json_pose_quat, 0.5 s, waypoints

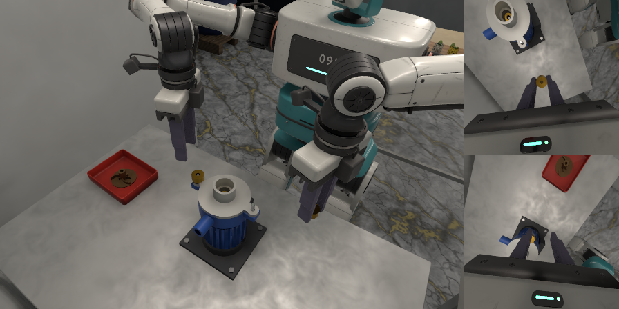R 443 -182 254, 1 0 -100, -92 -39 0, 48. L 435 124 264, 0 1 -100, -97 26 1, 27. Base. Camera 785 188 708, -59 -41 -69, -59 81 2
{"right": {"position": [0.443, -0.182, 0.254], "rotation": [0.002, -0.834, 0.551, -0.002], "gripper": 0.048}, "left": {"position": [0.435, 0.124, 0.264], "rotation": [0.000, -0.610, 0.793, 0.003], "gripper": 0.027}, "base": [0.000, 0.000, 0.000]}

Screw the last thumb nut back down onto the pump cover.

{"right": {"position": [0.407, -0.286, 0.272], "rotation": [0.000, -0.915, 0.404, 0.001], "gripper": 0.101}, "left": {"position": [0.451, 0.017, 0.243], "rotation": [0.000, -0.610, 0.793, 0.000], "gripper": 0.000}}
